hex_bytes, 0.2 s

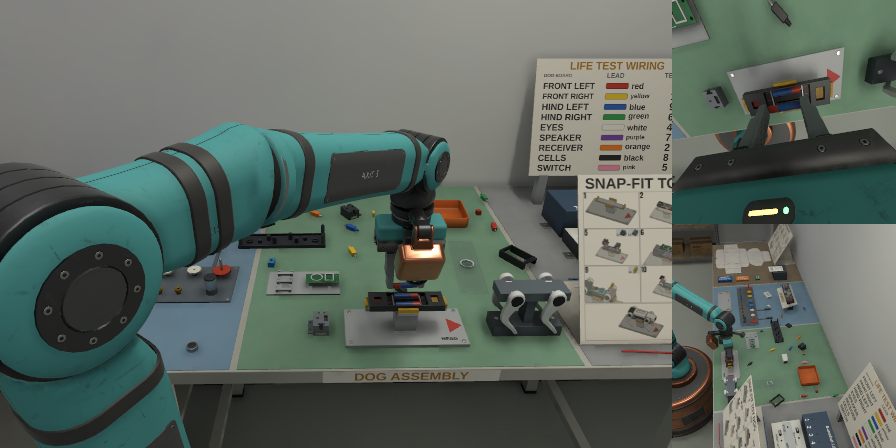R 123 506 714, 0 100 0, 100 0 6, 43. Camera 616, 0 48 87, 100 0 0

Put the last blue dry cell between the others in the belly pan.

7F4823861804804817A3E
